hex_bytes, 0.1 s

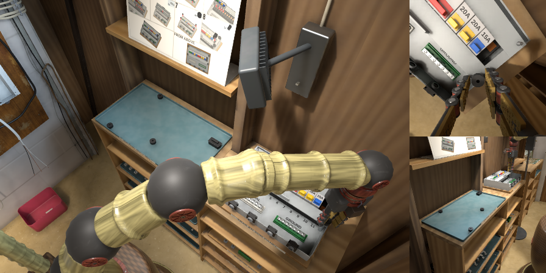R 347 814 324, 0 100 0, 98 0 21, 29. Base. Camera 919, -1 79 61, 100 1 0

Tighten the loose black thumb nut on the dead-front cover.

7F97FD7FF8017FF582C83800800800
